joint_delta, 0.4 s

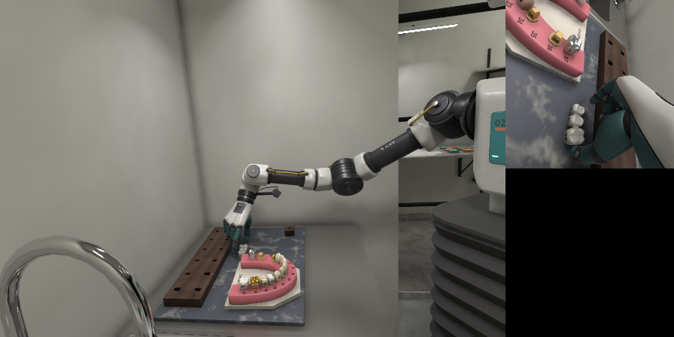R joints 33 45 61 67 -78 -67, 511 -528 48, 10 -10 -99, 72 69 0, 48, tips 15 4 124, 15 90 126, 6 43 74, -10 41 66, -22 40 59. Torso joints 441. Base. Camera 756 385 486, -32 -93 -19, -94 34 -9

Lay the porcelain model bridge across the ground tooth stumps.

R423513606445580736481t500514500i500486500m500500500r500500500l501499501 B500500500
